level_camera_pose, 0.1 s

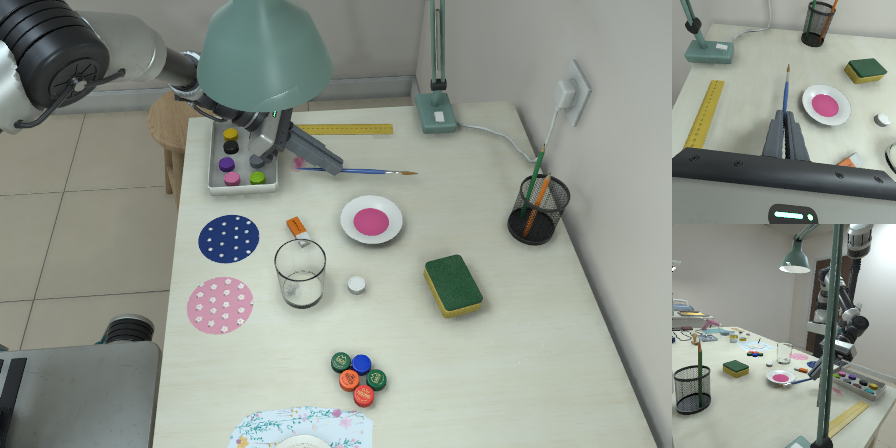R -1 772 753, 77 63 -7, -9 0 -100, 5. Camera 824, 0 78 62, 100 0 0
R500693438577563493491500400005

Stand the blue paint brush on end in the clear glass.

R499689437577564493491500400000
